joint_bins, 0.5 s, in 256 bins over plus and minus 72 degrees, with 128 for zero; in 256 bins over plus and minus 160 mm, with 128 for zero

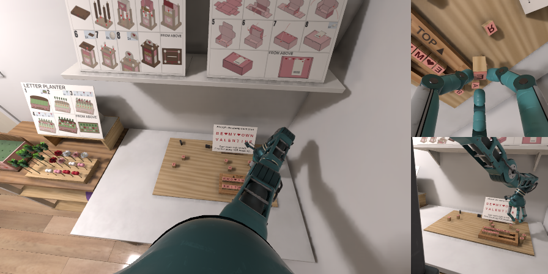R joints 31 50 38 22 -111 42, 546 -242 115, 9 -12 -99, 34 -93 15, 25, tips 0 -18 152, 17 10 153, -22 13 153. Torso joints 734. Base. Camera 107 7 844, 64 6 -76, 9 -100 0

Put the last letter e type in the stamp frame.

133 98 183 149 129 224 18 128 128 128 128 128 128 128 128 128 128 128 128 128
